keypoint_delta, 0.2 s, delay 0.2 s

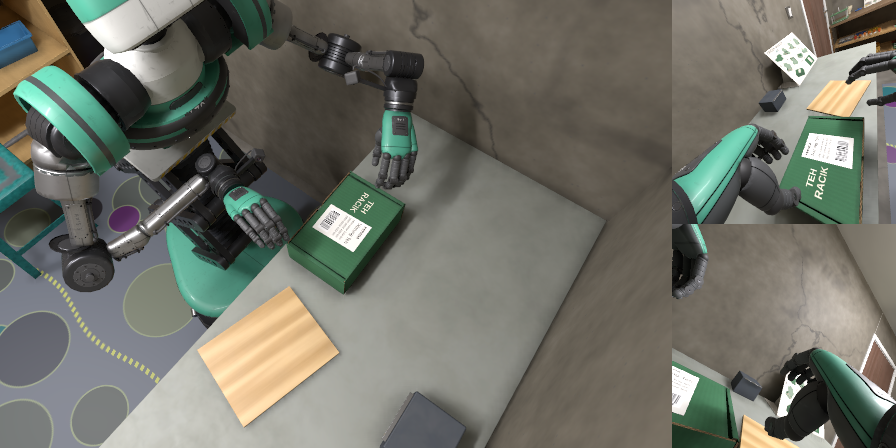R -114 807 405, 55 53 -65, 33 -85 -41, 62, tips 15 8 125, 21 85 126, 4 85 126, -13 85 121, -27 88 109. L 100 771 546, -19 97 -15, -13 12 98, 49, tips 15 -15 124, 21 -79 126, 4 -79 126, -13 -79 122, -27 -82 109. Base. Camera 1755, 1 88 48, 100 -1 0

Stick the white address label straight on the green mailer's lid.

R500500500t500500500i500500500m500500500r500500500l500499500 L510496506493502510501497484t500507500i500493500m500493500r500493500l500494500 B500500500
